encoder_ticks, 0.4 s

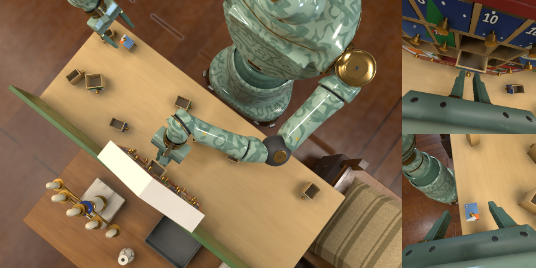R joints 86 95 -88 103 149 -89 -66, 370 -428 110, -2 56 -83, 100 4 0, 82. L joints 84 1 -67 79 75 -117 105, 623 -36 175, 56 0 -83, 1 -100 0, 18. Torso joints 254. Base. Camera 569 84 1335, -8 -6 -100, -62 79 0
3028,3130,1042,3222,3747,1031,1295,82,3008,2057,1280,2950,2899,722,3238,18,254,0,0,2048

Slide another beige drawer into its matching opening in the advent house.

3040,3135,1095,3304,3647,994,1437,52,3024,2032,1291,2848,2859,799,3145,18,254,0,0,2048
